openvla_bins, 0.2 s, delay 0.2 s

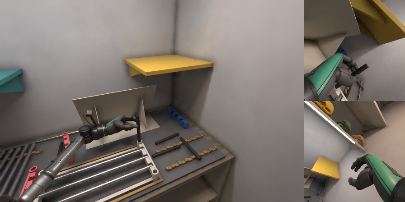R 211 -307 42, -5 41 91, -11 -91 40, 27, tips 15 26 124, 24 68 125, 6 68 125, -10 40 67, -21 39 59. L -70 107 629, 96 11 -26, -28 45 -85, 11, tips 15 -34 124, 23 -60 124, 7 -59 124, -10 -43 56, -22 -42 51. Base. Head 22 23. Camera 532, -2 -90 -44

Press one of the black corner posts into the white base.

128 128 128 128 128 128 70 128 128 128 128 128 128 128 128 128 128 128 128 128 128 128 128 129 128 128 128 128 0 128 128 128 128 128 128 128 128 128 128 128 128 128 128 128 128 128 128 128 128
